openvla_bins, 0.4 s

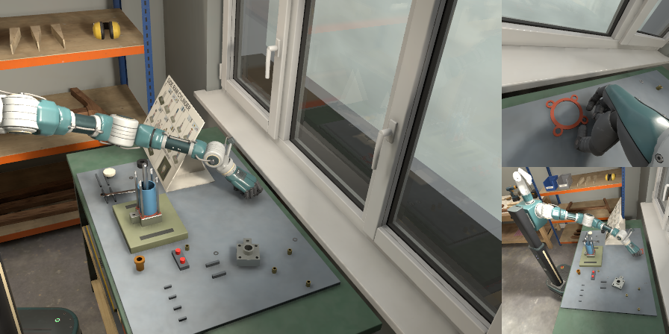R -11 98 1873, 6 65 75, 93 23 -28, 17, tips 17 24 107, 17 69 107, 6 44 75, -10 40 66, -22 39 60. Base. Camera 1920, 6 -83 -56

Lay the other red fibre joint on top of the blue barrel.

128 129 129 128 128 128 46 128 128 128 128 128 128 128 128 128 128 128 128 128 128 128 128 128 128
